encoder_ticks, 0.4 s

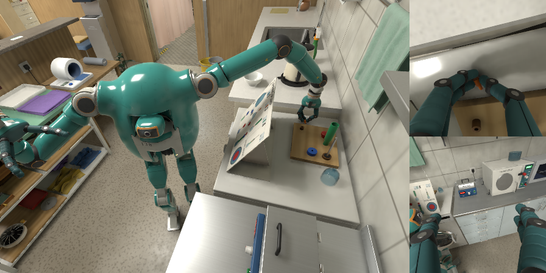R joints 29 55 48 131 -69 93 -87, 330 -278 372, 54 76 -37, 80 -60 -6, 126, tips 0 -75 146, 12 74 147, -12 74 147. L joints 37 117 -119 71 1 45 -45, 1 779 18, 0 1 -100, 66 75 1, 3, tips 0 11 146, 12 -7 147, -12 -12 147. Torso joints 478. Base. Camera 791 148 777, -71 6 -70, 15 99 -7
2372,2672,2589,3537,1267,3107,1058,126,0,-75,146,12,74,147,-12,74,147,2464,3382,693,2850,2057,2557,1541,3,0,11,146,12,-7,147,-12,-12,147,478,0,0,2048

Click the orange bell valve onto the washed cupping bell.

2373,2672,2589,3537,1267,3107,1058,126,0,-75,146,12,74,147,-12,74,147,2464,3381,692,2850,2059,2557,1540,0,0,0,142,12,-2,144,-12,-2,144,478,0,0,2048
